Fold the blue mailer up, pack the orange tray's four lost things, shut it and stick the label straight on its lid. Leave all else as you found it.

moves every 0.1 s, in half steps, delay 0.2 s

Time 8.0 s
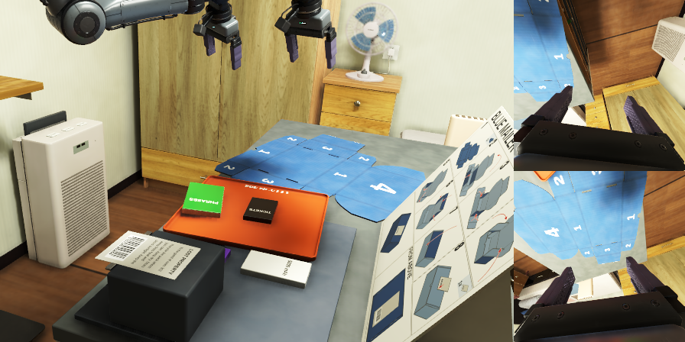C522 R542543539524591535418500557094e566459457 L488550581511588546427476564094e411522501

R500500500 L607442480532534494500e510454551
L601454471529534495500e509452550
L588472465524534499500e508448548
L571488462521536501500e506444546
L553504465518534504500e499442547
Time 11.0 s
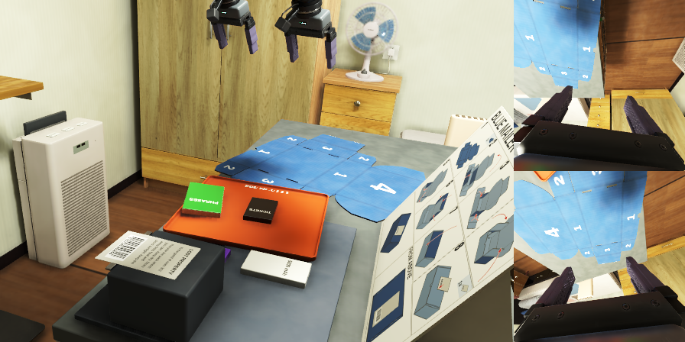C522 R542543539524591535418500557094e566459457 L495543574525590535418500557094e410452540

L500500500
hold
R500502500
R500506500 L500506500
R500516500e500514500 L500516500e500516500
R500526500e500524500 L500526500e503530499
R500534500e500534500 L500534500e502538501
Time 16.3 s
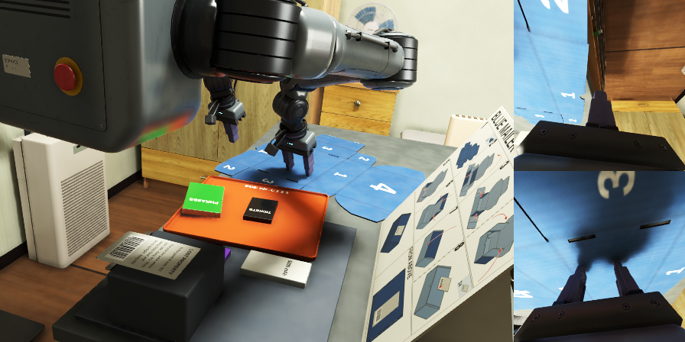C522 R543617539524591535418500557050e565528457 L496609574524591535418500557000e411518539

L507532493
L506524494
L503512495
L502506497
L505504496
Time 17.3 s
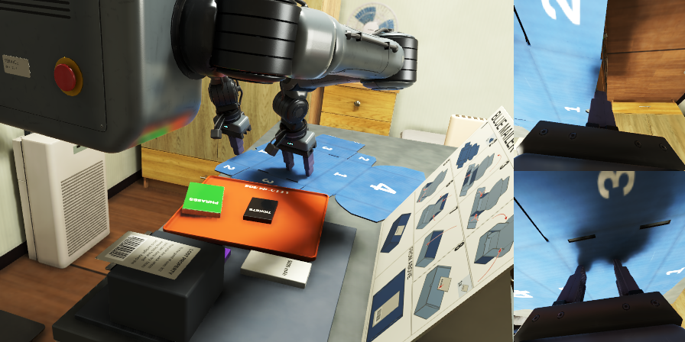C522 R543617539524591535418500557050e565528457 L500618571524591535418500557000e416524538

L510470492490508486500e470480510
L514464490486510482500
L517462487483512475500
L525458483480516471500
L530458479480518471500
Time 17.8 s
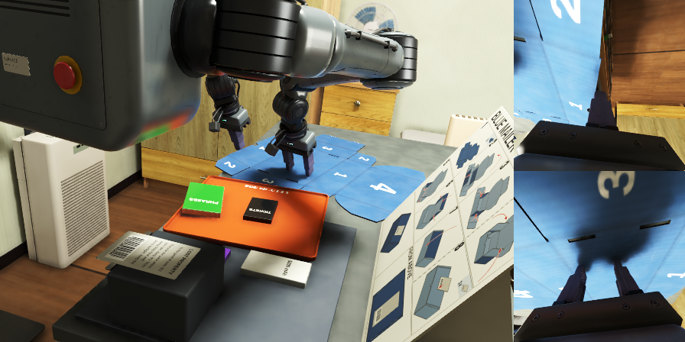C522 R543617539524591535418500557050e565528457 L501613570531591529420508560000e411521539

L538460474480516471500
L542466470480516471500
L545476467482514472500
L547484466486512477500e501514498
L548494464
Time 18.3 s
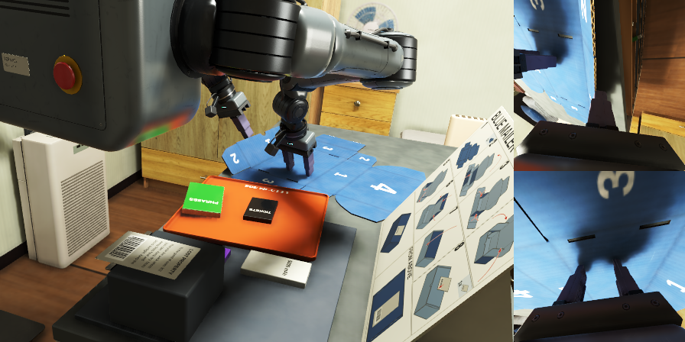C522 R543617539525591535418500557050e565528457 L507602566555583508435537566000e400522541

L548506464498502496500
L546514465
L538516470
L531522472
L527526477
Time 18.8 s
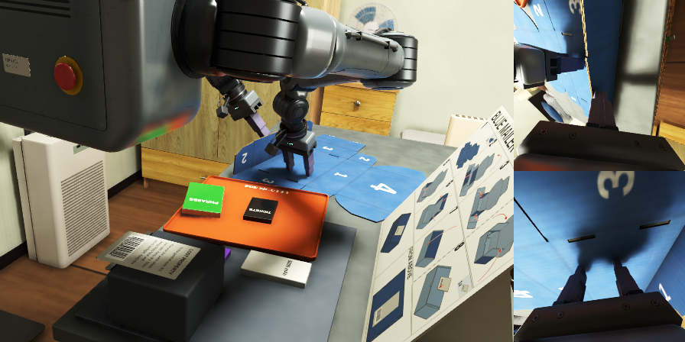C522 R543617539524591535418500557050e564528457 L519600558563577500442548566000e405525540

L518528483
L513524487
L505520492
L501516494
hold
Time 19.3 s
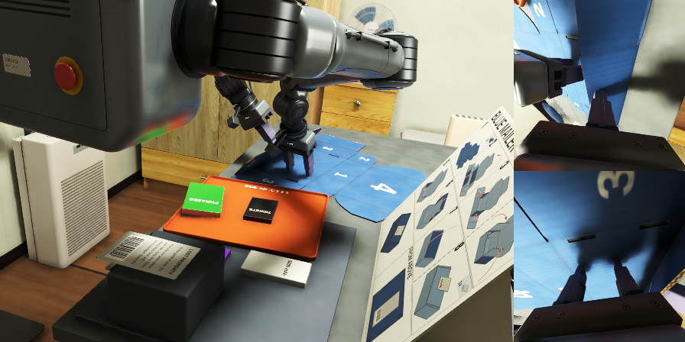C522 R543617539524591535418500557050e564528457 L526605553564577500443548566000e412529538

hold
hold
L490496505
L481484512499502502500e485482505
L471476520e474476507
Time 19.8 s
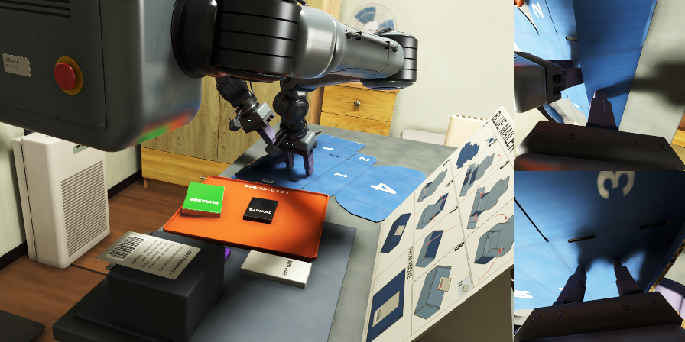C522 R543617539524591535418500557050e564528457 L527606553564577500443548566000e412530538

L463474524e470478510
L458476530
L455484531
R498522499e500530493 L469492519
Re498558485 L490498505
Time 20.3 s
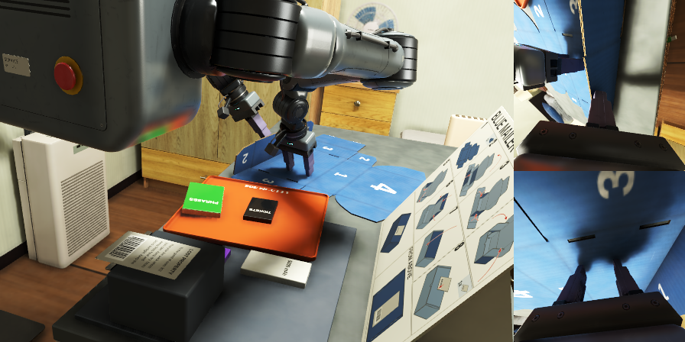C522 R543617539524591535418500557050e564528457 L518600559563577499443548567000e405525540

Re497570479
Re494566480
Re489568479
Re484570480
Re481566481
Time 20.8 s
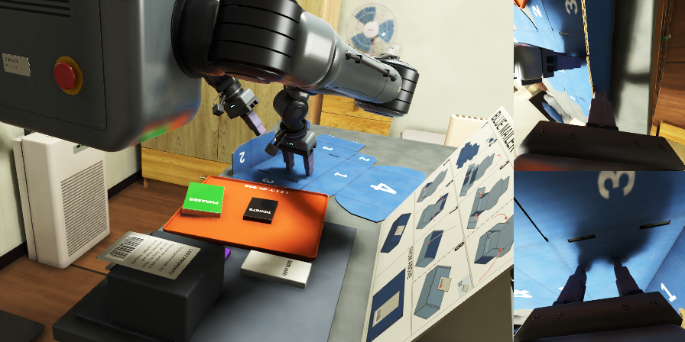C522 R543617539524590535418500557050e564539454 L516599561564577499443548567000e402524540

Re477566481
Re473564483
Re468562483
Re466560483
Re463560484
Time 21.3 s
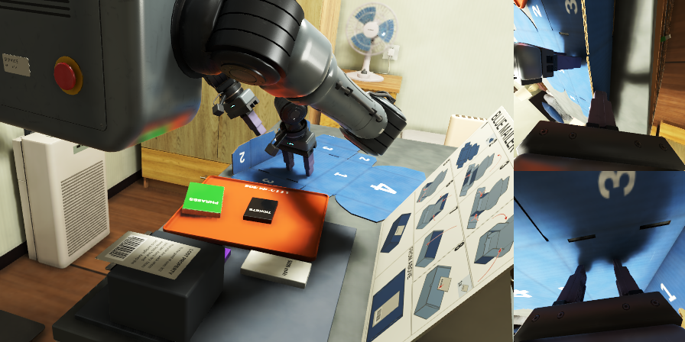C522 R543617539524590535418500557050e560555449 L516599561564577499443548567000e402524540

Re460558484
Re457554482
Re457550482
Re455548481
Re455546481
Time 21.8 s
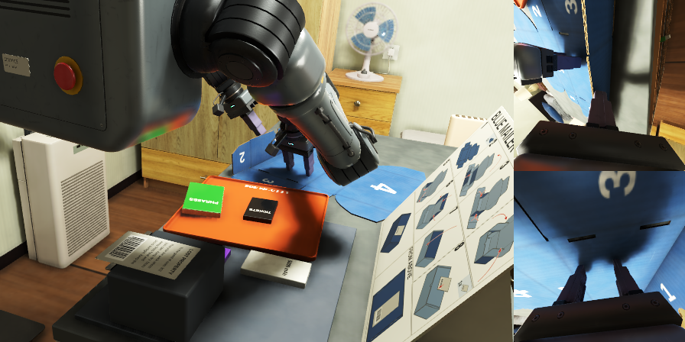C522 R543617539524590535417500556050e550569446 L516599561563577499443548567000e402524540

Re459540479
Re464536478
Re470530476 L497500501
Re475526475
Re483522475
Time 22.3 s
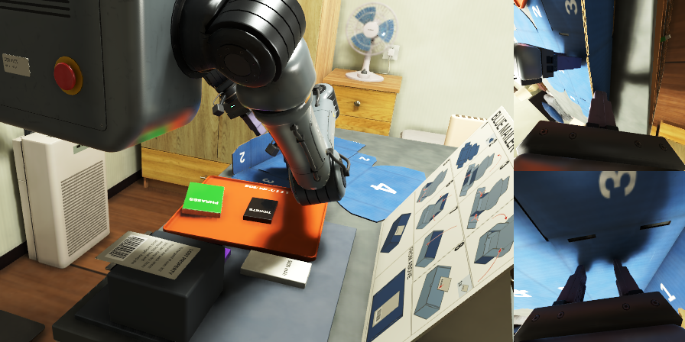C522 R543617540524590536417500556050e537580443 L516600561563577499443548567000e402524540

Re484520476
Re486516477
Re491514478
Re491512480
R498508496 L482498510503498502500
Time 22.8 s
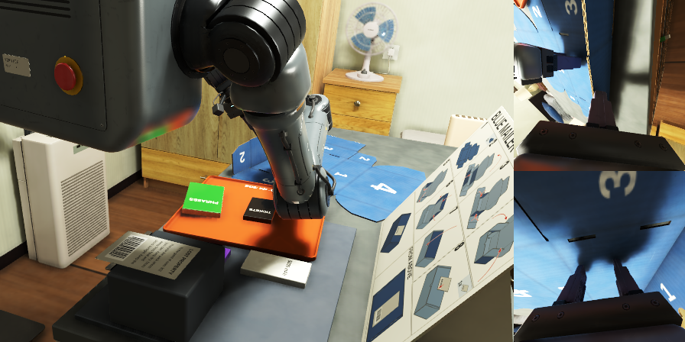C522 R543617540524590536417500556050e529587438 L516599561563577499443548567000e402524540

R499488494 L457490527506494509500
R493454503497502501500 L445482534506494509500
R491420518497502498500 L455476531504498505500e469476504
R482418540491502492500e483464565 L454468528503506502500e466468502
R469436561485502486500 L440460524507512504500
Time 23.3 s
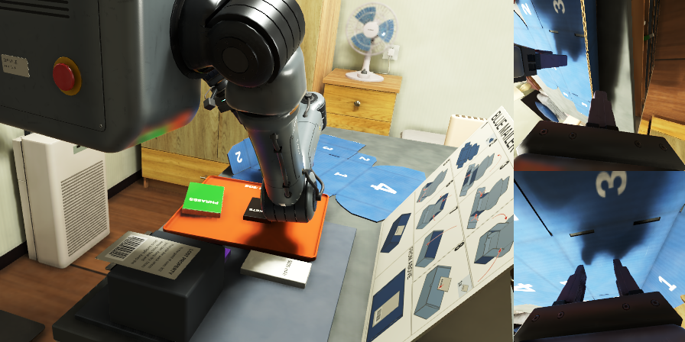C522 R542610540524591534418501557050e524588438 L507597566560580504439543567000e397522541

R459452573483502485500 L440468502515522507500
R456458578483502485500 L454486469521536511500
R452468573485500486500 L469498445525542513500
R442482570489500491500 L477502438528542513500
R441498557494500494500 L478504437528544513500e492468497
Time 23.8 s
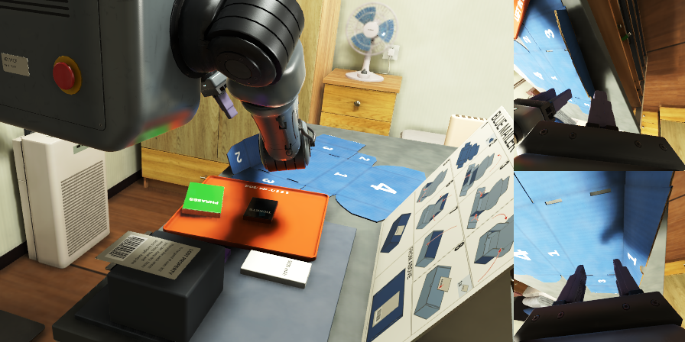C522 R532595558536591521420519557050e522572460 L493589565555583502453529583000e387513541

R448508541 L477502438525544513500
R469512523 L477502438525542513500
R487506509 L478502437526542514500
L478504437526544514500
L479502440526544511500
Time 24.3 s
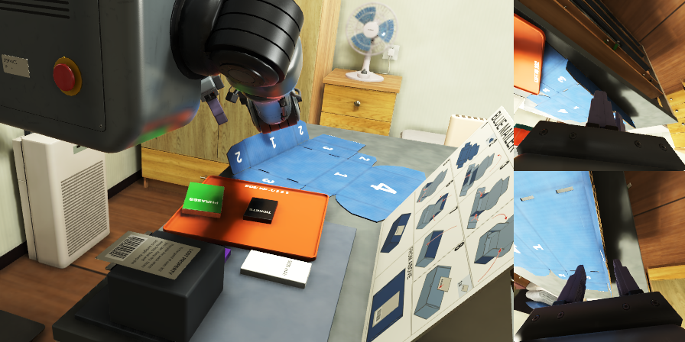C522 R520595569540590517421525556050e516556474 L487590548546589504489501599000e385505540

L481502448522538509500
L484502462518528509500e514476497
L493500477510516506500e513482499
L498500492
hold
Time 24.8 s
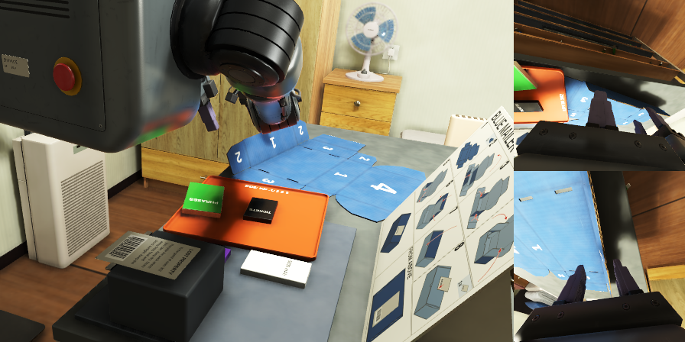C522 R520595569540590518421524556050e516556474 L482590534538592509524481595000e387500539

L500502500500500500500
L500500500
hold
R496502502498500496500
R495506504494500491500
R497514508490500489500
R504528509491500487500
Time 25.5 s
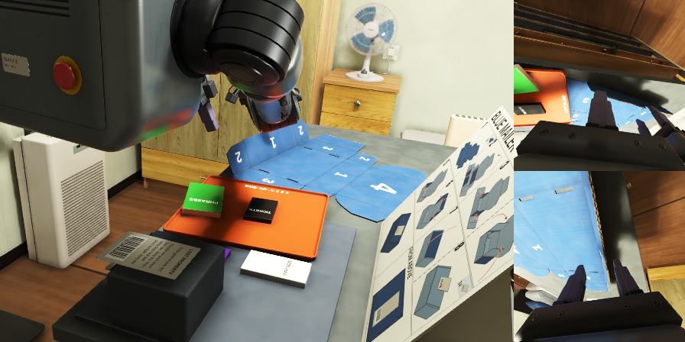C522 R520595569541590517421526556050e515555474 L482590534538592509525481595000e387499539

R514540509495498490500
R524548508
R529550506501500503500
R529550506502500504500
R525542506502500504500
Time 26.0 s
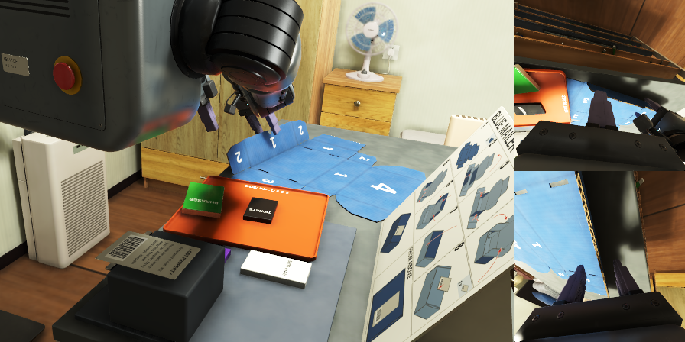C522 R522604572549587512423536553050e512548478 L482590534538592509525481595000e387499539

R518532504503500502500
R510518504
R504508500
hold
hold
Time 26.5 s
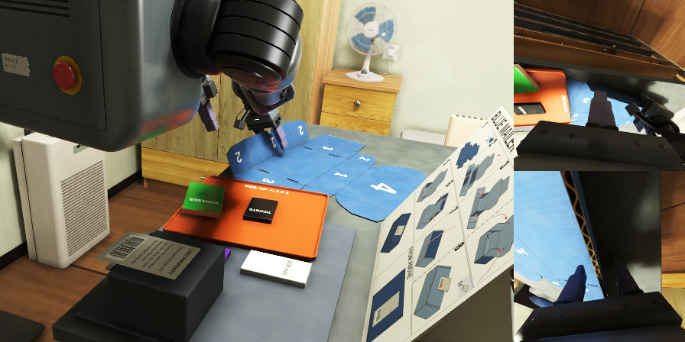C522 R528614573547587513423533554050e512547478 L482590534538592509525481595000e387499539

R500500500499500502460
R500500500499500502460
R500500500500500500460
hold
R498500499500500500461
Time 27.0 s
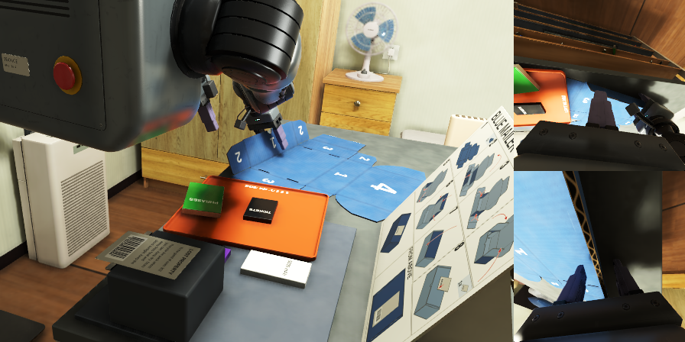C522 R528614573546588513422533554047e511546479 L482590534538592509525481595000e387499539

R500500500
hold
hold
hold
hold
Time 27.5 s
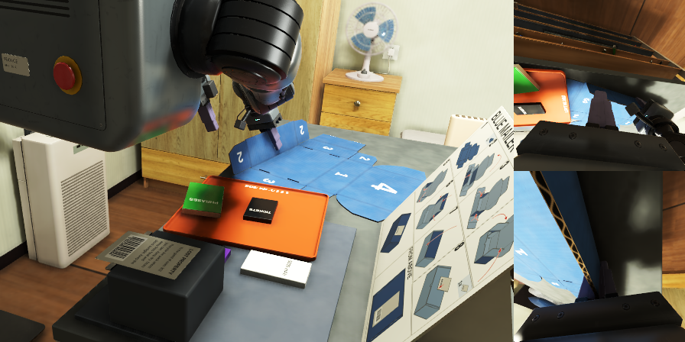C522 R528614573546588513423533554008e512547478 L482590534538592509525481595000e387499539

hold
R498500499502500504500
R500500500506500509500
R503500499511500516500
R504500498515500521500e542544470
R507498497517498522500
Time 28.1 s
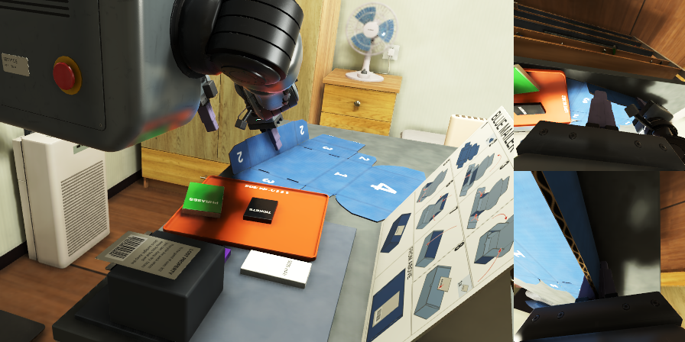C522 R528614573542589516421527555007e514549477 L482590534538592509525481595000e387499539

R506498499516496524500
R500498500513488520500
R497500501509478513500
R494500501505472508500
R494500501503470507500
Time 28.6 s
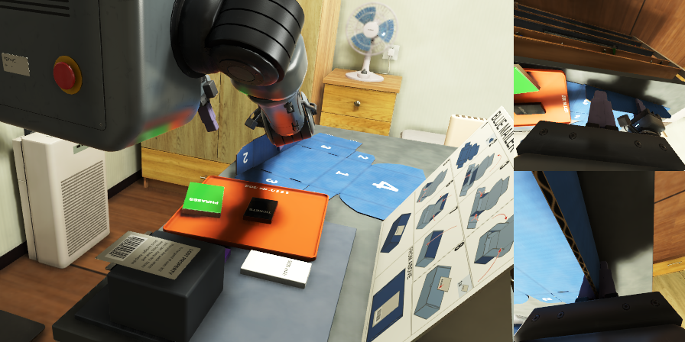C522 R529613572522593530414504551007e523561469 L482590534538592509525481595000e387499539

R494500499502470504500
R494500491502470501500
R492500486502470501500
R493500484502470501500
R493500484500470500500
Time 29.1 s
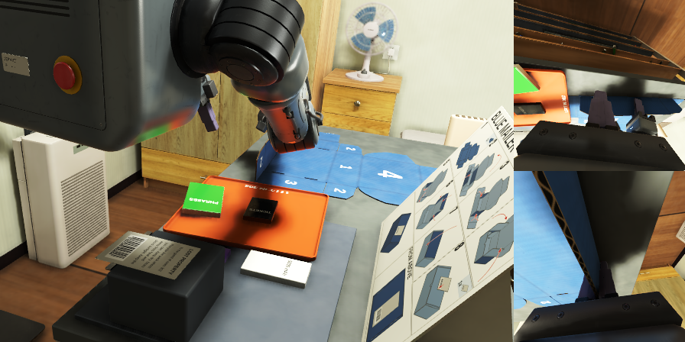C522 R527613571510593536403500525007e526564466 L482590534538592509525481595000e387499539

R493500481500470500500
R495500478500470500500
R497500475500470500500e513504491
R498500473499470502500
R498500473501468503500
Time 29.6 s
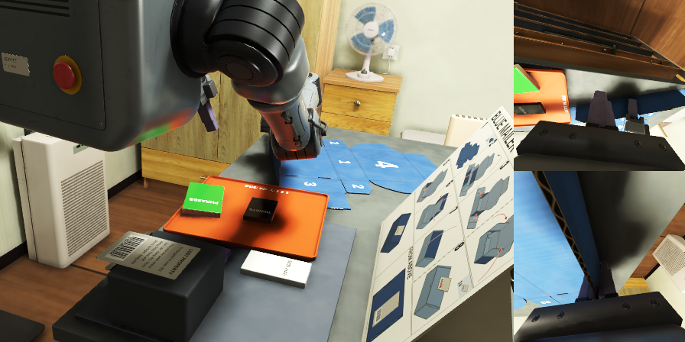C522 R525613566499593537400500496007e528567463 L482590534538592509525481595000e387499539

R495502471502468501500
R497502467500470500500
R500500467500470500500
R501498468499470502500
R500492477503474499500e532490494
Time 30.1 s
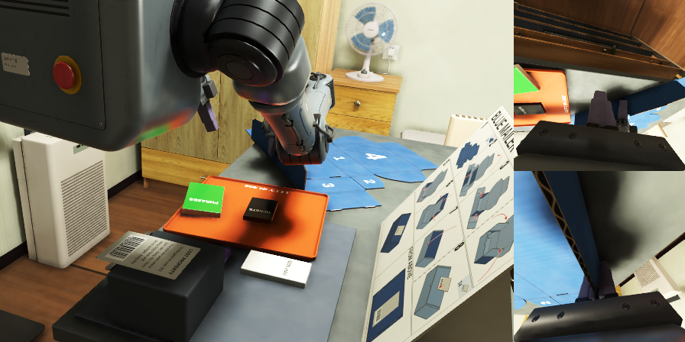C522 R525613557488593535406500467007e531568460 L482590534538592509525481595000e387499539

R499496478502478501500e571470488
R502502475499482502500e580460486
R505504473497482501500e563464485
R501502468499476502500e551472482
R502500463499472502500e548476480
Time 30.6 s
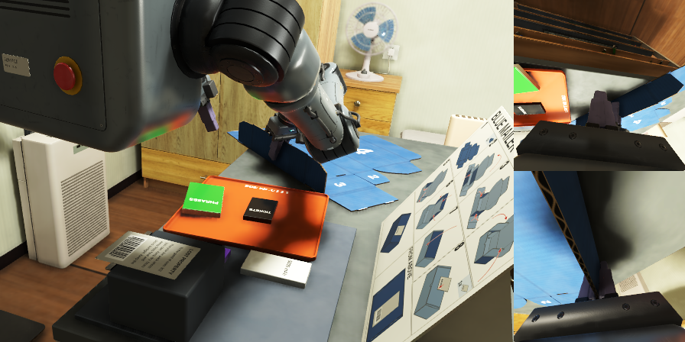C522 R525613550481593532415501447007e543564457 L482590534538592509525481595000e387499539

R505500458499470502500e544478478
R505500458499468502500e540478478
R505500458500470500500e537478478 L500500500
R505500458500470500500e535480477
R504502455499470502500e531482477
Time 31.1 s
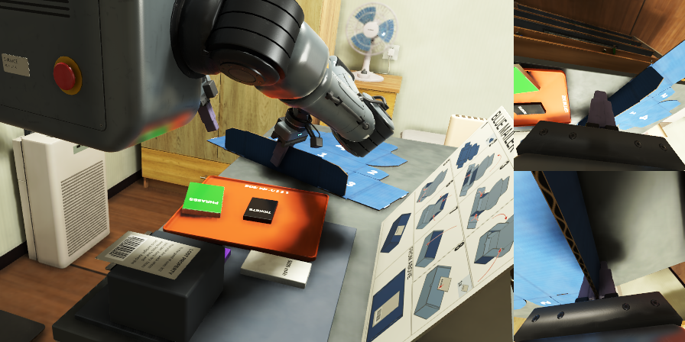C522 R526613539472593525433500425007e556557452 L482590534538592509525481595000e387499539

R504504455499470502500e528484478
R505506454499470502500e525484478
R506506457499470502500e523486479
R505506465499476502500e517488485
R503508473499484502500e513494487
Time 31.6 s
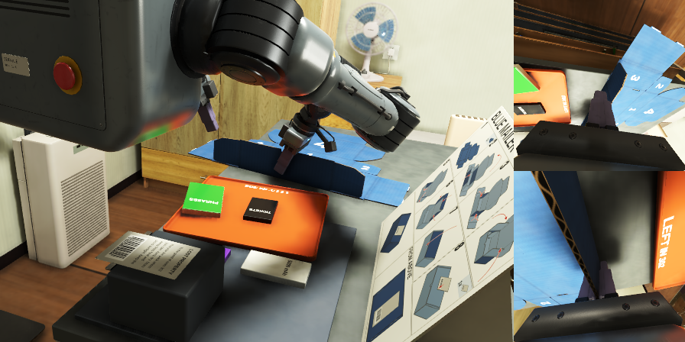C522 R528613527466593516457500410007e564552446 L482590534538592509525481595000e387499539

R501508484499492502500
hold
hold
L498502499
L500518500
L500538500
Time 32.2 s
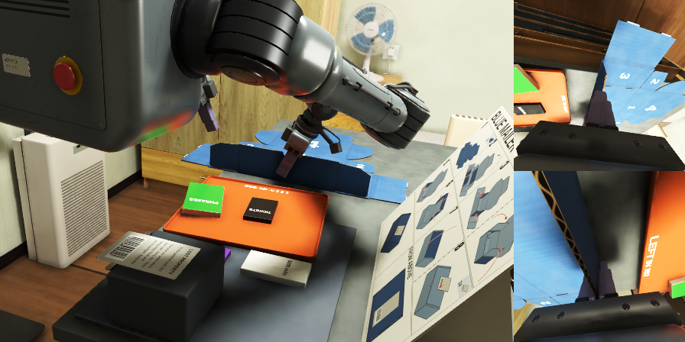C522 R528613523465593513467500406007e567550444 L482590534538592509525481595000e387499539

L500560500500502500500
L502570508e513538506
L515552533e521526504
L529524556e522514502
L547508558e542510501
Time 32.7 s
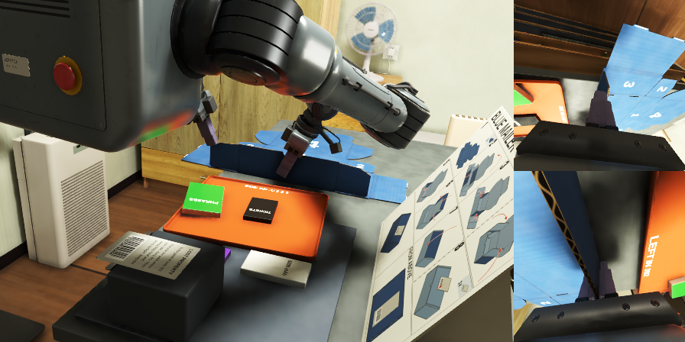C522 R528613523465593513467500406007e567550444 L482602535538592509526481595000e389506541

L563502547e558506498
L577500527e571508495
L581500511e576506491
L580498486e574504487
L573498466e568508486
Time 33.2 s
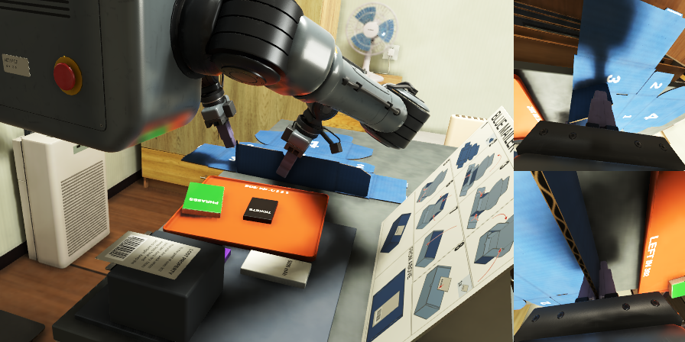C522 R528613523465593512467500406007e567550444 L496605548538592508526481595000e403509540

L556502448e553506486
L541502443
L525502449
L512498465
L496500495
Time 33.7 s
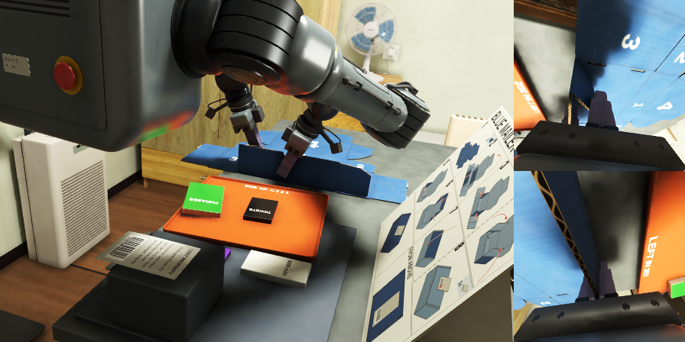C522 R529613523465593512467500406007e567550444 L514606539538592509526481595000e420511537

L484500525
L468502551
L455502561
L440500554e444492514
L432502545501500498500e438488513
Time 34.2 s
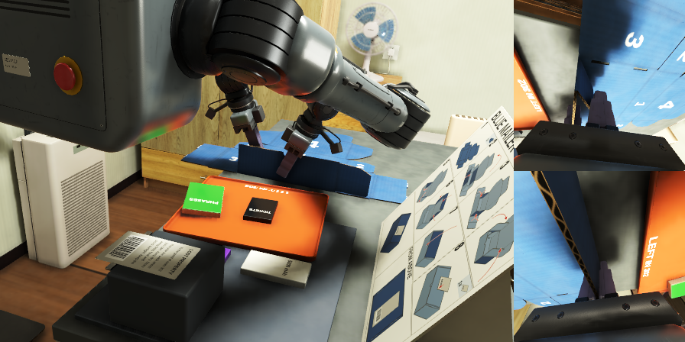C522 R528613523465593512467500406007e567550444 L512605541538592509526480595000e417511538

L443510564505498496500
L462520587510496495500
L476520603514494492500
L478524607514492492500
L480524608514492492500e492522502
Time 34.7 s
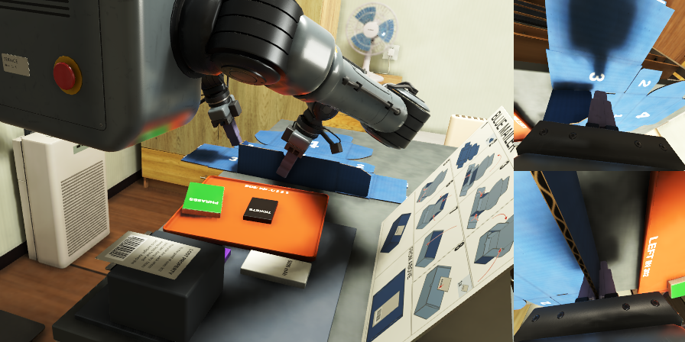C522 R528613523465593512467500406007e567549444 L498607559540591513524476594000e403511541

Re498504499 L481526602514494492500e497522501
L487536581511496493500e506530499
L494552558508496495500
L504560531
L511556512503500499500
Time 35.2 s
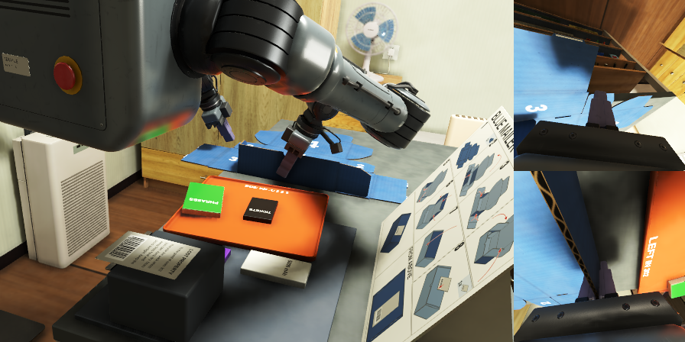C522 R528613523465593512467500406007e567549444 L492615587545585526516463591000e401518541

L521524497
L530486490
L530454490
L529438488
L539434482e514460500
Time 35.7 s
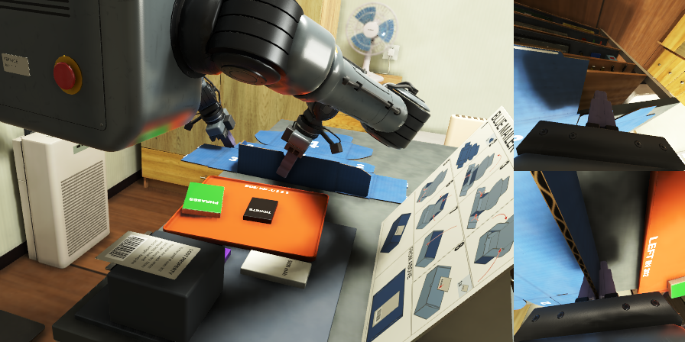C522 R529613523465593512467500406007e567549444 L496623590546584529515461591000e408525539

L550442477e528466496
L558456472e542476493
L564468474e552484488
L569482473
L570498471
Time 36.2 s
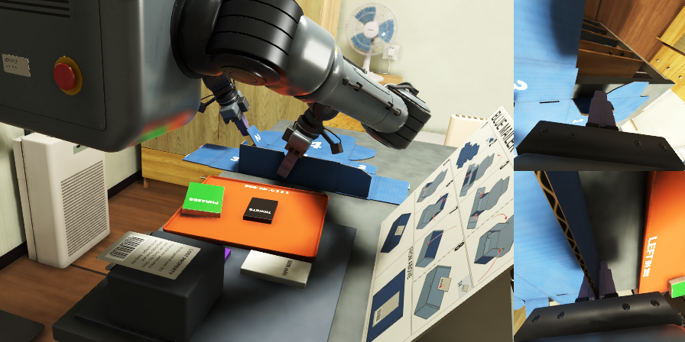C522 R529613523465593512466500406007e568549444 L507607587546584529515461591000e413517539

L566514473
L559528478
L544536483
L529536488
L517530492
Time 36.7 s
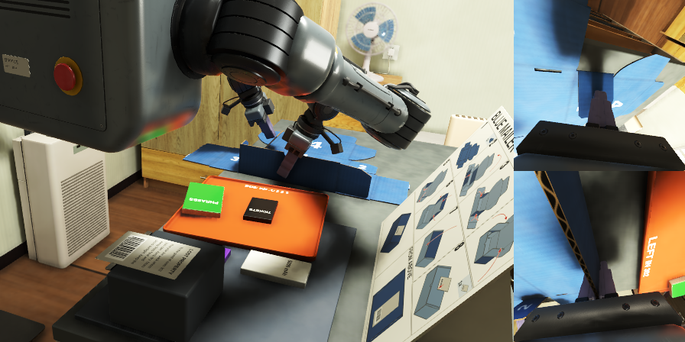C522 R529613523465593512466500406008e568550444 L525608580546584528515461591000e430520533

L512522496
L507512497
hold
hold
L496496500498500499540
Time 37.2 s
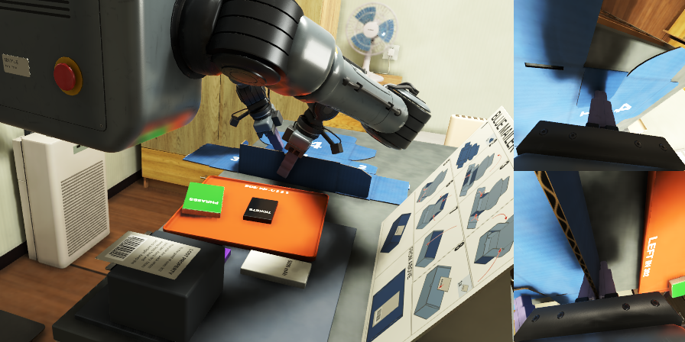C522 R529613523465593512466500406008e568550444 L530615578546584529515461591000e436526529

L490486501498500499540
L482476505500500500540
L479472508500500500540
L476472508500500504540e482470510
L475476510499500509540e493470503
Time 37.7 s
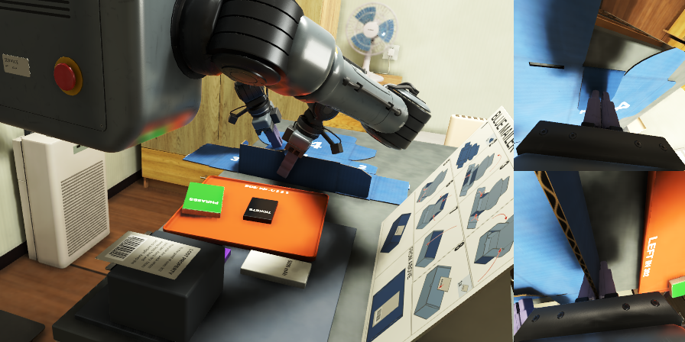C522 R529613523465593512466500406008e568550444 L529612579546584528515461591013e433524531

L474490512497502519540e520480487
L468510513495504530538e551494471
L471520512493504533500
L471524512493504533500
L472526511496502528500
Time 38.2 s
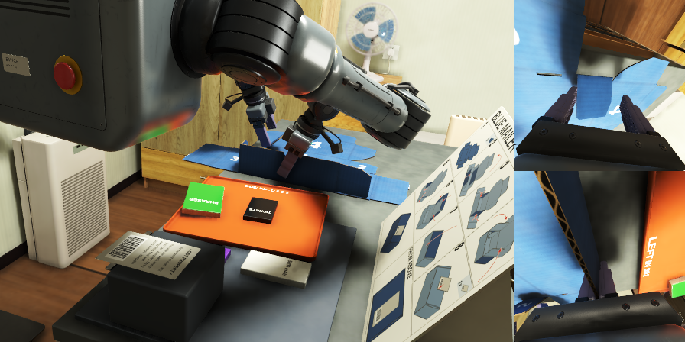C522 R529613523465593512466500406007e568550444 L521608582534590526522465591085e436518530

L485510505499502521500
L497498501
hold
hold
hold
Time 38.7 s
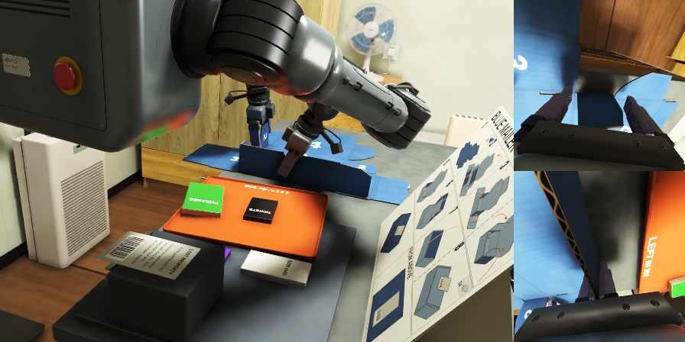C522 R529613523465593512466500406007e567550444 L517612584515596522531475592094e455529514

hold
hold
L500502488500502500500
L502500475
L496496472500502500500
L490490470
